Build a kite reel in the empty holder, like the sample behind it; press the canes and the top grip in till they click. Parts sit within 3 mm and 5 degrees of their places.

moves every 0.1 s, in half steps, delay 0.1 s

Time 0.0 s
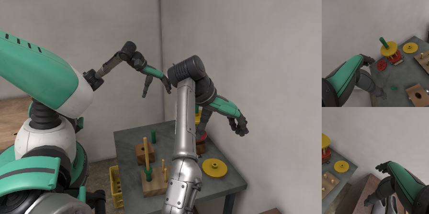C528 R537583364499600500596501529096t515488623i521606624m504606625r487607622l472604602e498570281 L493593455500600500404500471096t515512623i521394624m504394625r487393622l472396602e410588491

hold
B497502502
B490509506
R497498500 B480517511
B471525515
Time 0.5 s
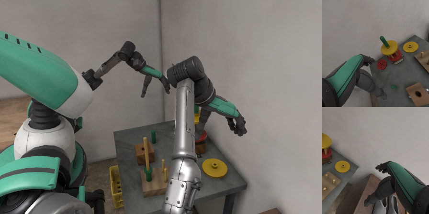C528 R536583366499600500595501530096t515488623i521606624m504606625r487607622l472604602e497571282 L490593456499600500405499470096t515512623i521394624m504394625r487393622l472396602e407588492

B465530519
B462533521
B462531521
B466528519
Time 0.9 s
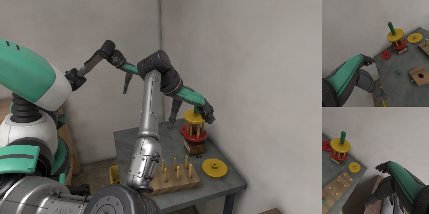C528 R514582383499600500593501536096t515488623i521606624m504606625r487607622l472604602e481570297 L463593471500600500407500464096t515512623i521394624m504394625r487393622l472396602e378588500

B474522515
B483515510
hold
L508500497
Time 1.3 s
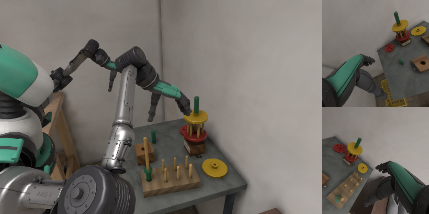C528 R503582391500600499592500539096t515488623i521606624m504606625r487607622l472604602e474570303 L450593476500600500408500461096t515512623i521394624m504394625r487393622l472396602e365588503

hold
hold
hold
hold
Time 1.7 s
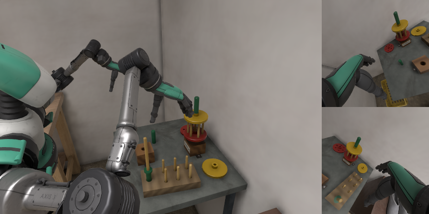C528 R504583390499600500592501539096t515488623i521606624m504606625r487607622l472604602e474571304 L451593476500600500408500462096t515512623i521394624m504394625r487393622l472396602e365588503

hold
Ri501500500r500489501l500498501
Ri502500500m501500500r500458494l502476507
Ri502500500m502500500r502437467l506446496
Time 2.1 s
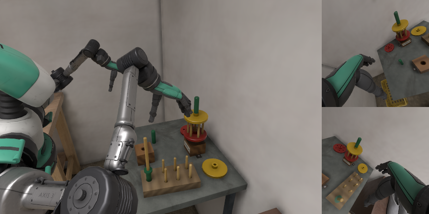C528 R504583390499600500592501539096t515488623i522605624m504606625r487598622l472602604e474570304 L451593476500600500408500461096t515512623i521394624m504394625r487393622l472396602e364588503

Rm502500500r503451448l507440468
Rl505463455
Rl501490466
Rl500500486
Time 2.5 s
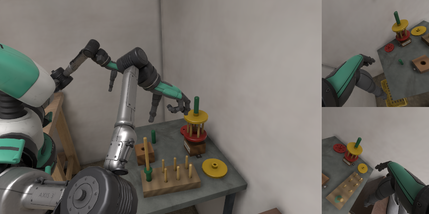C528 R504583390499600500592501539096t515488623i523606624m506606625r490540571l479538566e474570304 L451593476500600500408500461096t515512623i521394624m504394625r487393622l472396602e364588503

Rr500500498l500502495
Rr500501496l500501497 Lm500502500
Li498500500m500519499r500511501l500502501
Rr500500498 Li496500500m500544485r500542494l502524507
